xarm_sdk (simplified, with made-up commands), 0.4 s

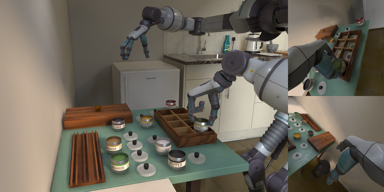R 659 -417 1052, 1 0 -100, 94 34 1, 119, tips 21 -14 152, 30 130 154, 6 130 155. L 531 105 864, 1 0 -100, -71 70 0, 31, tips 21 -21 153, 22 -89 155, 9 -55 79. Base. Camera 940 857 1196, -23 -93 -28, -97 25 -1
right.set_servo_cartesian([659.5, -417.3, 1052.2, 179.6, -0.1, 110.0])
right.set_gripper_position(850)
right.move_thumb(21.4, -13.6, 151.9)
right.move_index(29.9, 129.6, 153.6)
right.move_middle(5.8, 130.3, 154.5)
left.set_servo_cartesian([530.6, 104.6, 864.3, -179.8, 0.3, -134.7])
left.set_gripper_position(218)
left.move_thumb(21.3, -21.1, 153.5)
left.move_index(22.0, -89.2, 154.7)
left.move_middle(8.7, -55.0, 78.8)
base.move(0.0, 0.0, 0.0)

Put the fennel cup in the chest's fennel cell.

right.set_servo_cartesian([659.5, -417.0, 1052.5, 179.6, -0.1, 110.0])
right.move_thumb(21.2, -13.5, 151.9)
right.move_index(30.0, 129.5, 153.6)
right.move_middle(5.7, 130.2, 154.5)
left.set_servo_cartesian([531.1, 105.1, 839.2, -179.6, 0.3, -134.6])
left.set_gripper_position(224)
left.move_thumb(21.2, -20.1, 153.5)
left.move_index(22.0, -90.3, 154.8)
left.move_middle(8.7, -54.5, 78.7)
base.move(-0.1, 0.0, 0.0)
